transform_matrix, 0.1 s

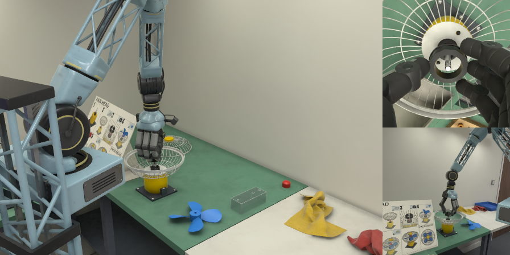R 543 83 166, 0 -1 -100, -98 -22 0, 47, tips 0 -33 176, 30 25 177, 0 37 179, -30 25 177. Base. Camera -569 -858 807, 77 53 -35, 56 -83 -2
matrix: 0.218 -0.976 0.005 0.543 -0.976 -0.218 -0.006 0.083 0.007 -0.003 -1.000 0.166; gripper: 0.047; thumb: 0.000 -0.033 0.176; index: 0.030 0.025 0.177; middle: 0.000 0.037 0.179; ring: -0.030 0.025 0.177
base: 0.000 0.000 0.000

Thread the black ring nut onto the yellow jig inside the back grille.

matrix: 0.217 -0.976 0.006 0.543 -0.976 -0.217 -0.003 0.082 0.005 -0.005 -1.000 0.147; gripper: 0.033; thumb: 0.000 -0.030 0.175; index: 0.030 0.028 0.177; middle: 0.000 0.027 0.177; ring: -0.030 0.028 0.177
